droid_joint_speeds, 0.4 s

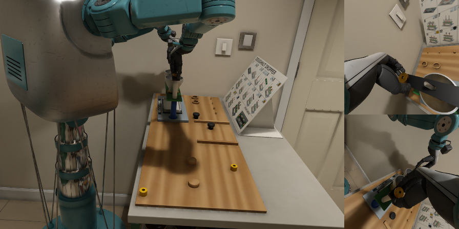R joints 122 63 -132 125 95 -33 -6, 390 -196 229, 0 0 -100, 49 87 0, 35, tips 15 21 125, 22 71 125, 4 72 125. L joints 64 -2 -55 77 17 -96 59, 562 -16 227, -1 0 -100, -99 -12 1, 36, tips 15 -21 124, 21 -72 125, 4 -72 125. Torso joints 420. Base. Camera -442 -932 532, 68 61 -41, 69 -72 7

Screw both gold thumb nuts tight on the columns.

[-0.63, -0.25, 0.72, -0.70, 1.21, -0.97, -2.35, 0.63, 0.000, 0.000, 0.000, 0.000, 0.000, 0.000, 0.000, 0.000, 0.000, 0.30, -0.20, -0.36, -0.46, 0.13, -0.30, 0.96, 0.63, 0.000, 0.000, 0.000, 0.000, 0.000, 0.000, 0.000, 0.000, 0.000, 0.000, 0.000, 0.000, 0.000]
